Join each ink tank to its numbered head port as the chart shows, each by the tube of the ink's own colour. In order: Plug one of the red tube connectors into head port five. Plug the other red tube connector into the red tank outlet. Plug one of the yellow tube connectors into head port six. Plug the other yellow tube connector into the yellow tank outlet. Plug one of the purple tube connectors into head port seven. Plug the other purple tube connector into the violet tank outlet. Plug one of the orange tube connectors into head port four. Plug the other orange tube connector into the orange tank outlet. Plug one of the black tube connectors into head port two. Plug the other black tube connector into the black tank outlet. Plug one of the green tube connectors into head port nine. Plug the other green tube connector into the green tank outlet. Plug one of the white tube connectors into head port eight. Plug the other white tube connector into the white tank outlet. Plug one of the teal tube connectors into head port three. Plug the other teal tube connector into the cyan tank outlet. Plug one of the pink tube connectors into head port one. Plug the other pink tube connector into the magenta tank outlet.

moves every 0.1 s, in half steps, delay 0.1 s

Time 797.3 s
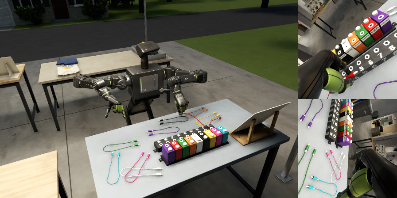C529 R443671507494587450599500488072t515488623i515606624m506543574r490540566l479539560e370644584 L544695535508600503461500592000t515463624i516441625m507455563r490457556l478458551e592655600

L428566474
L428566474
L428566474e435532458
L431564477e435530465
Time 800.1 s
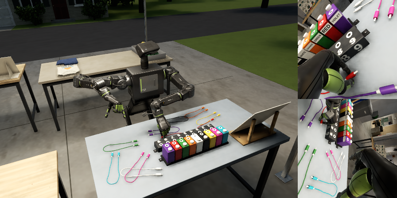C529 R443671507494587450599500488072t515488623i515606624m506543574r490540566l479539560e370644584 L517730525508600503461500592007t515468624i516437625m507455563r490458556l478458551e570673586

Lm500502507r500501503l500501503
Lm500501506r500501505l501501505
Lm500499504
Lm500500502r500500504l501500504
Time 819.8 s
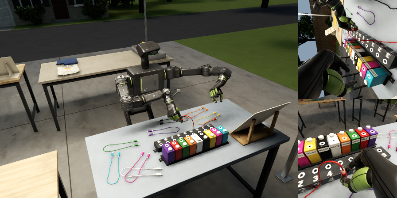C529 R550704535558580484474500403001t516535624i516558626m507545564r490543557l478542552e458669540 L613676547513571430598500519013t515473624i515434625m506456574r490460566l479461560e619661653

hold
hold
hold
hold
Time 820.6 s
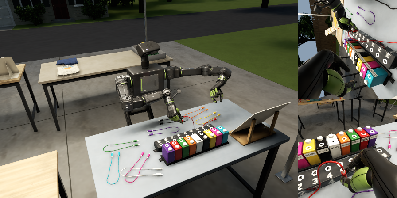C529 R551705532559579483471500404001t516535624i516558626m507545564r490543557l478542552e458669540 L613676547514571430598500519013t515473624i515434625m506456574r490460566l479461560e619661653

R519522442498512494500e515514505
R516524445498512494500t501508498i501492497e515510505
R513522450498510494500t501510498i502490497m500500499
R511520462t501511497i502489496l500500499
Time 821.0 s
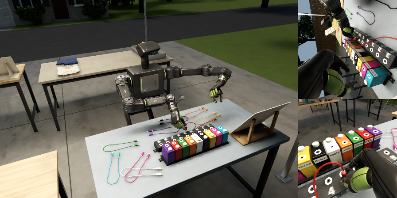C529 R555711519560577477463500407001t516535624i516558625m507545564r490543557l478542552e460672541 L614676547513571430598500519013t515473624i515434625m506456574r490460566l479461560e619661653

R508514476t501513496i502488496r500500499
R502508489t501511496i501489496m500500499
Rt501507498i501493498
Rm500500501
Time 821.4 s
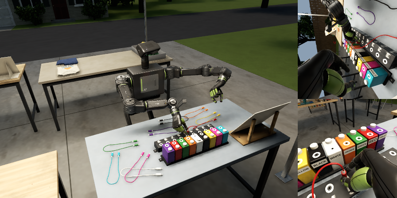C529 R557714514560576476462500407001t515535624i516558625m507545563r490543556l478542551e462675542 L613676547513571430598500519013t515473624i515434625m506456574r490460566l479461560e619660653

Rr500500501l501500501
hold
hold
hold
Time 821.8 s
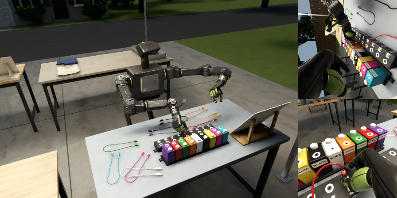C529 R557714514560576476462500407001t515535624i516558626m507545564r490542557l478542552e462675542 L613676547513571430598500519013t515473624i515434625m506456574r490460566l479461560e619660653

R496496500
hold
hold
hold
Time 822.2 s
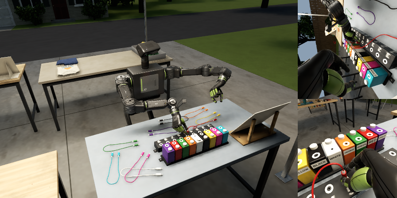C529 R556713514560576476462500407001t515535624i516558626m507545564r490543557l478542552e462675541 L613676547513571430598500519013t515473624i515434625m506456574r490460566l479461560e619660653

hold
hold
hold
hold
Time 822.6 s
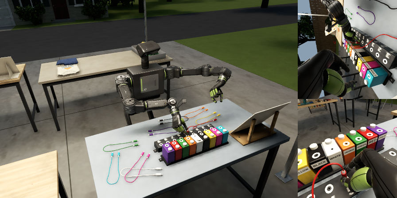C529 R556713514560576476462500407001t515535624i516558626m507545564r490543557l478542552e462675541 L613676547513571430598500519013t515473624i515434625m506456574r490460566l479461560e619660653

hold
hold
hold
hold
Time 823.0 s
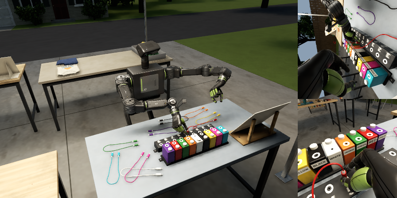C529 R556713514560576476462500407001t515535624i516558626m507545564r490543557l478542552e462675541 L613676547513571430598500519013t515473624i515434625m506456574r490460566l479461560e619660653

hold
hold
hold
hold
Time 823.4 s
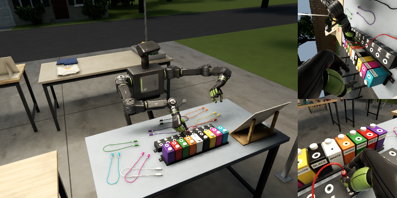C529 R556713514560576476462500407001t515535624i516558626m507545564r490543557l478542552e462675541 L613676547513571430598500519013t515473624i515434625m506456574r490460566l479461560e619660653

hold
hold
hold
hold
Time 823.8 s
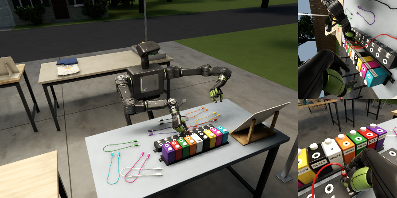C529 R556713514560576476462500407001t516535624i516558626m507545564r490543557l478542552e462675541 L613676547513571430598500519013t515473624i515434625m506456574r490460566l479461560e619660653

R498502501
R498506501
R498506501
R496504501
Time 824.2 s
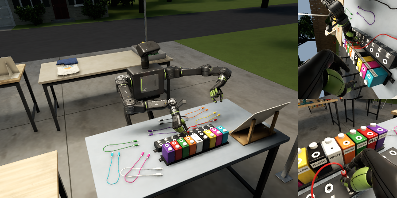C529 R557714514560576476462500407001t516535624i516558626m507545564r490543557l478542552e462675542 L613676547513571430598500519013t515473624i515434625m506456574r490460566l479461560e619660653

R496506501
R496508501
hold
R499502503
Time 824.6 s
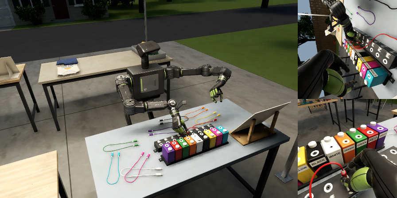C529 R556716514560576476462500407001t516535624i516558626m507545564r490543557l478542552e462676542 L613676547513571430598500519013t515473624i515434625m506456574r490460566l479461560e619660653

Rt501509497i501491497
Rt501510497i502489496m500500499r500500499
Rt501512496i502488495l500500499
Rt501513496i502486495r500501499
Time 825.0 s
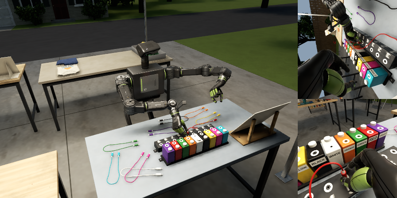C529 R556716514560576475462500407001t516536624i516558625m507545564r490542557l478542552e462677542 L613676547513571430598500519013t515473624i515434625m506456574r490460566l479461560e619660653

Rt501515495i502485495
hold
Ri502484494
hold
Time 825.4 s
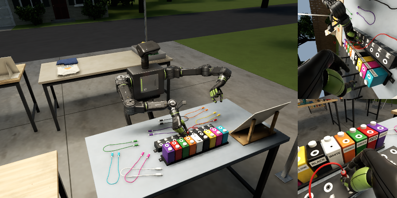C529 R556716514560576476462500407001t516536624i516558626m507545563r490543556l478542551e462677542 L613676547513571430598500519013t515473624i515434625m506456574r490460566l479461560e619661653

hold
R496502501t503524490i505476489
R496508501t504530486i506471485
R499512503t504531485i506470484
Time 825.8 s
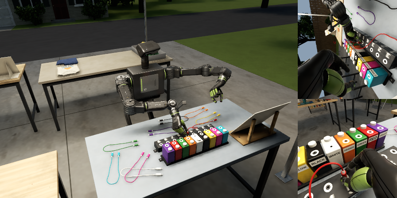C529 R556716514560576475462500407000t516536624i516557625m507545563r490543556l478542551e462677542 L613676547513571430598500519013t515473624i515434625m506456574r490460566l479461560e619661653

R499514503
R499514503
R499516503
R499518503
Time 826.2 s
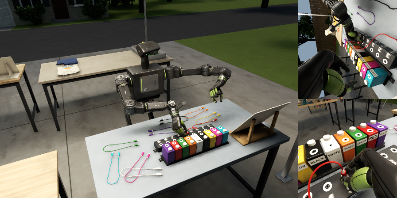C529 R556718514561576475462500407000t517537624i516558625m507545563r490543556l478542551e462678542 L613676547514571430598500519013t515473624i515434625m506456574r490460566l479461560e619660653

hold
hold
R500512504t501528487i505470485
R500506504t500514495i502485494
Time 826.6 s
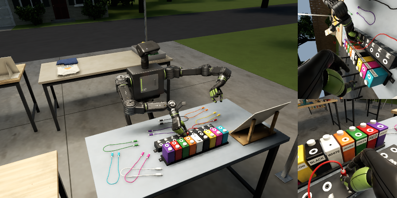C529 R556718514561575475462500408000t517537624i517558625m507545563r490543556l478542551e462678542 L613676547513571430598500519013t515473624i515434625m506456574r490460566l479461560e619661653

R501496504t500499500i500501500e506490500
R501486504t500498500i500502500
R500478504t501496500i500503500
R498480505t500494500i499504500m500499503r500498502l500499502
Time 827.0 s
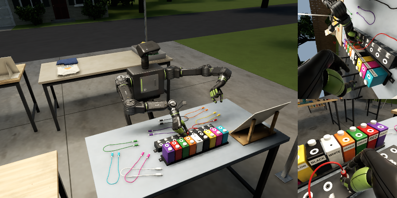C529 R557717514560576476462500407003t517535624i516561626m507545563r490543556l478542551e462677542 L614676547513571431598500519013t515473624i515434625m506456574r490460566l479461560e619661653

R497490503t499495500i499504499m500498504r500498504l500499503
Rm500497505r500497504l501497504
Ri500501500m500500506r500499506l501499505
Rt499504500i500497500m499501507r500499506l501499506
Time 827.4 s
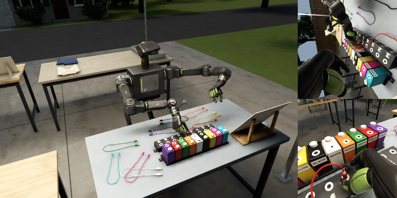C529 R557715515560576476462500407009t516530624i515565625m507542568r490540560l478539555e462676542 L613676547514571430598500519013t515473624i515434625m506456574r490460566l479461560e619661653

R497498499r500500505
R497496497i500495500
Rt499503500i500496500m500500501
Ri500496500
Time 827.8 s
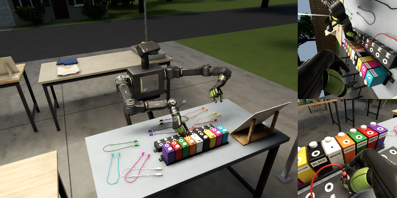C529 R557715514560576476462500407004t515534624i516561625m506544574r490540566l479539560e462676542 L614676547513571430598500519013t515473624i515434625m506456574r490460566l479461560e619661653

R496498501t500503500
R496500501t500503500i500501500
R497504503t502514495i503485494m500500499r500500499l500500499
R496510501t504528487i506470485m500500497r500500497l500500497
R497512503t505538477i508460475l501500497
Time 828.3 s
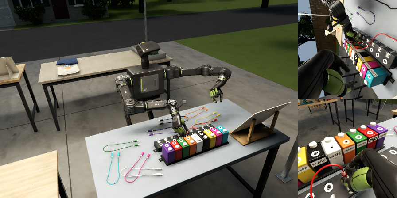C529 R556715514560576476462500407000t515537624i516560625m506543574r490540566l479539560e462676542 L613676547513571430598500519013t515473624i515434625m506456574r490460566l479461560e619661653

R499516503t505537478i508461476m500500497r500500497
R499520503m500500497r500500497l501501497
R506516504t507528483i507468479m500500497r500500497
R507510506m500500497r500500497l500500498
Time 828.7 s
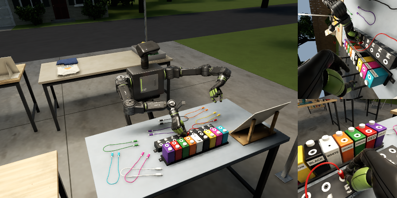C529 R555717514560576475462500408000t512547619i517552623m506544570r490540562l479539556e461678542 L613676547514571430598500519013t515473624i515434625m506456574r490460566l479461560e619661653

Rt504494505i499508502m500500505r500500505l500499505
R508506505500498500500t504495505
Rl500500504
R504504500t503499500i500495499m500500501r500501501l500501500
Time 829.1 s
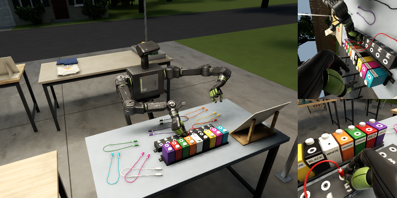C529 R556718515560576475462500408000t512546622i516558624m506543573r491540565l479538559e462678542 L613676547513571430598500519013t515473624i515434625m506456574r490460566l479461560e619661653

Rm500500498r500500499
R502504499r500500498l500500498
R503504501m500500498
Rl500500499
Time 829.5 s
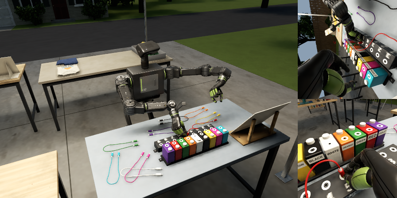C529 R556719515560576475462500408000t513545621i516558625m506544572r491540565l479539558e462678542 L613676547514571430598500519013t515473624i515434625m506456574r490460566l479461560e619661653

R505502502m500500499
R505494502r499501499
R505484502
R505482502
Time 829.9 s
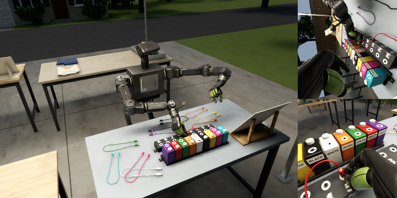C529 R556718515560576475462500408000t512545621i516557625m506544571r490540564l479539557e462678542 L613676547514571430598500519013t515473624i515434625m506456574r490460566l479461560e619661653

Re506486500
hold
hold
hold
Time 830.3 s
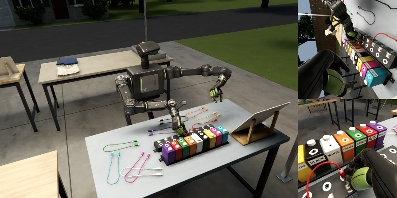C529 R556717515560576475462500408000t512544622i516558625m506544571r490541563l479539557e462676542 L613676547514571430598500519013t515473624i515434625m506456574r490460566l479461560e619660653

hold
Rt503498501i500498499r500500501
Rt503491502i499503500m500500502r500500502l500500501
Rt503486503i499506501l500500502
Rt503486502i499506501m500500502r500500502
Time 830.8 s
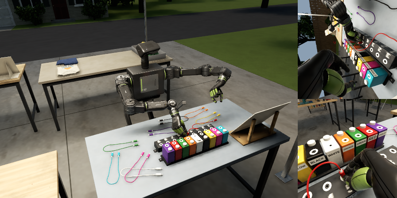C529 R556717515560576475462500407000t513539623i516560625m506544572r490541564l478539558e462676542 L613676547513571430598500519013t515473624i515434625m506456574r490460566l479461560e619661653

Ri499505501m500500501
Rt501497500i500503500r500499501
Rt500500499i500501500
R496498501t500501500
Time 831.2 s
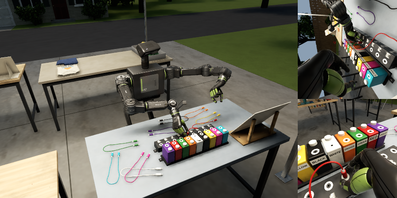C529 R557716515560576475462500407011t515529624i515565626m506544574r490540566l478539559e462676542 L614676547513571431598500519013t515473624i515434625m506456574r490460566l479461560e619660653

Ri500499500
R498496501
R498490501
R501482502
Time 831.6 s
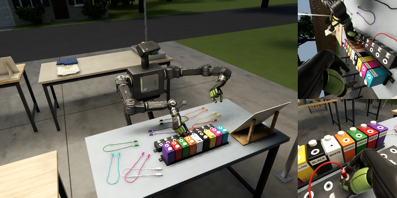C529 R557716515560576475462500407009t515529624i515564626m506544574r490540566l478539559e462676542 L613676547513571430598500519013t515473624i515434625m506456574r490460566l479461560e619660653

R501486502
hold
hold
R497498499t500505500i501494500
R495498498
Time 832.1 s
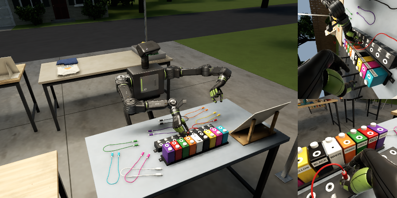C529 R557714515560576475462500407009t515530624i515564626m506544574r490540566l478539559e463675542 L613676547513571430598500519013t515473624i515434625m506456574r490460566l479461560e619660653

Rt500505500i501494500
Rt500505500i500500499
hold
R498500501t500508498i501489497
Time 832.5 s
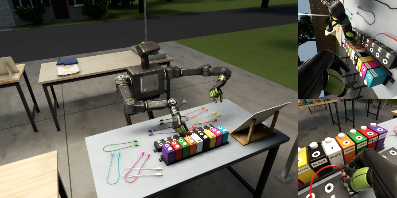C529 R557714514560576475462500407002t515535625i516560626m506544574r490540566l478539559e462675542 L613676547513571430598500519013t515473624i515434625m506456574r490460566l479461560e619660653

R496504501t502521491i504473490m500500497r500500497l501500498
R495510504t503529486i506466484
R497516503t503531484i506467482m500500497r500500497l501501497
R498520505t504535481i507464479m500500497r500500497
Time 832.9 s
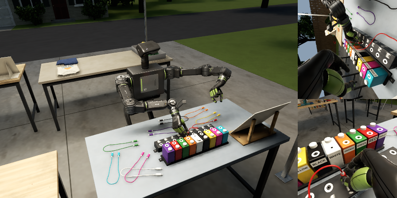C529 R556715514560576475462499407000t516537624i517557626m506544571r490540564l479539558e462676542 L613676547514571430598500519013t515473624i515434625m506456574r490460566l479461560e619660653

R498524505t505537478i508461475m500500497r500500497l501500498
R500528504t505538478i509460474m500500497r500500497l500500498
Rt505528484i507468480m500500497r500500497l500500498
R508510505t505523488i506472484m500500497l500500498
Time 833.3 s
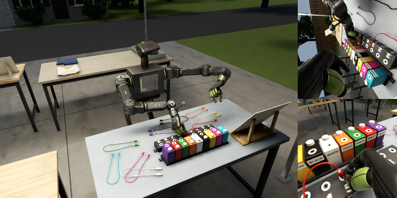C529 R555718515560576475462499408000t513545621i517552624m506544568r490540560l479540555e462677542 L613676547514571430598500519013t515473624i515434625m506456574r490460566l479461560e619661653

R508506505t502499501i500498499m500499506r500501505l500499505
Rt503499501m500499506r500501505l500499504
R508506503
Rm500501500
